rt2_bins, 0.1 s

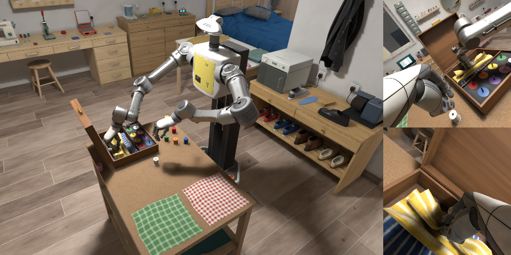R 749 -15 29, -20 -1 -98, 98 4 -20, 0, tips 17 42 134, 26 53 135, 3 51 135, -11 50 131. L 547 183 167, 14 -15 -98, -95 26 -17, 4, tips 17 -40 134, 24 -60 135, 7 -61 135, -11 -61 132. Base. Camera 1041 1199 1054, -46 -66 -59, -83 56 2

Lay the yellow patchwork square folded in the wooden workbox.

0 128 128 128 128 128 128 255 123 94 139 128 128 128 128 128 128 128 128 128 128 128 128 128 128 128 244 128 128 128 128 128 128 128 128 128 128 128 128 128 128 128
